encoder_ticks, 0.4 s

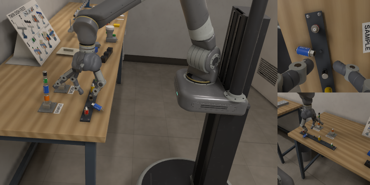R joints -41 23 -27 105 -6 65 4, 549 169 966, 0 0 -100, 98 -22 0, 34, tips 0 -30 176, 30 125 157, 0 27 178, -30 123 158. Torso joints 704. Base. Camera 367 1215 1541, -2 -88 -48, -100 -1 8
1577,2306,1741,3239,1984,2787,2099,34,0,-30,176,30,125,157,0,27,178,-30,123,158,704,0,0,2048

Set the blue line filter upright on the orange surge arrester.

1597,2294,1779,3249,1968,2778,1965,34,0,-30,175,30,124,157,0,27,178,-30,124,157,704,0,0,2048
